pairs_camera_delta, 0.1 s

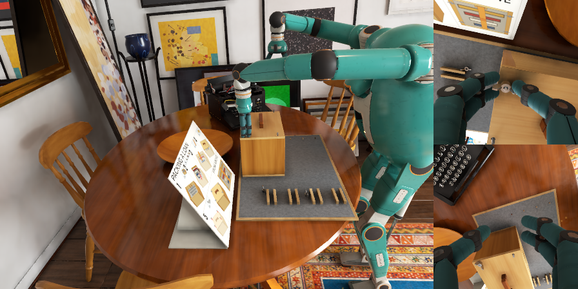R 294 -356 1553, 9 89 45, 93 9 -35, 40, tips 0 -29 145, 12 28 146, -12 28 147. L 111 -49 1257, 9 89 45, -5 -45 89, 16, tips 0 17 146, 12 -16 147, -12 -16 147. Base. Camera 736, -9 -89 -44

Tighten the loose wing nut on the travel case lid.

R: position x=+0 y=+0 z=+0 grip=+1 thumb thumb_x=+0 thumb_y=+0 thumb_z=+0 index index_x=+0 index_y=+0 index_z=+0 middle middle_x=+0 middle_y=+0 middle_z=+0 | L: position x=+0 y=+0 z=+1 rotation rx=+1.2 ry=+11.6 rz=+5.8 grip=-1 thumb thumb_x=+0 thumb_y=+0 thumb_z=+0 index index_x=+0 index_y=+0 index_z=+0 middle middle_x=+0 middle_y=+0 middle_z=+1 | base forward=+0 left=+0 turn_left=+0.0
